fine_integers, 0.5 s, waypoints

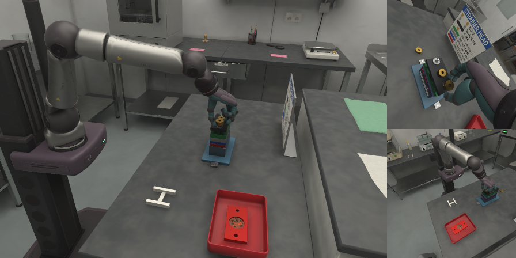R 632 9 146, -1 -1 -100, 84 54 -2, 36, tips 14 22 124, 24 73 125, 6 73 125, -10 40 66, -21 39 59. Base. Camera 647 -814 573, -11 87 -49, 99 13 1
63214,900,14599,-15039,-27530,280,3608,1427,2197,12442,2354,7296,12526,600,7314,12506,-1006,4008,6585,-2135,3923,5932,0,0,0

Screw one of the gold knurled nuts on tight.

63116,1026,14628,-13000,-28565,-55,3344,1507,2316,12390,2356,7059,12611,608,7170,12505,-1007,4072,6611,-2139,3894,5972,3,-7,-3
